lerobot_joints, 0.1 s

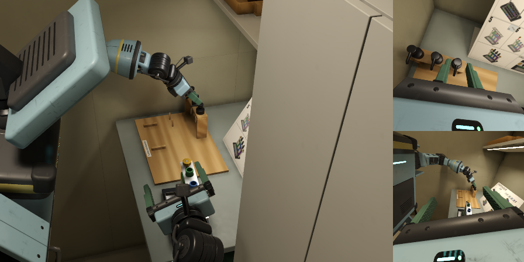R joints 50 36 -16 122 -62 66 -55, 369 -91 410, -8 99 -7, 94 10 34, 110. L joints 103 81 -103 93 -114 41 35, 540 567 181, 64 12 -76, 18 -98 0, 36. Torso joints 494. Base. Camera 282 -795 1081, 15 78 -60, 98 -17 2
{"right_j1.pos": 50.3, "right_j2.pos": 36.1, "right_j3.pos": -16.4, "right_j4.pos": 121.6, "right_j5.pos": -61.8, "right_j6.pos": 65.7, "right_j7.pos": -54.8, "right_grip.pos": 100, "left_j1.pos": 102.8, "left_j2.pos": 80.6, "left_j3.pos": -102.5, "left_j4.pos": 92.8, "left_j5.pos": -113.7, "left_j6.pos": 40.9, "left_j7.pos": 35.4, "left_grip.pos": 33, "t1.pos": 493.5, "forward.pos": 0.0, "left.pos": 0.0, "turn_left.pos": 0.0}

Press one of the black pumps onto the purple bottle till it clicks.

{"right_j1.pos": 50.3, "right_j2.pos": 36.1, "right_j3.pos": -16.4, "right_j4.pos": 121.6, "right_j5.pos": -61.8, "right_j6.pos": 65.7, "right_j7.pos": -54.8, "right_grip.pos": 100, "left_j1.pos": 100.8, "left_j2.pos": 78.6, "left_j3.pos": -103.0, "left_j4.pos": 89.8, "left_j5.pos": -113.4, "left_j6.pos": 38.4, "left_j7.pos": 34.7, "left_grip.pos": 30, "t1.pos": 493.4, "forward.pos": 0.1, "left.pos": -0.1, "turn_left.pos": 0.0}
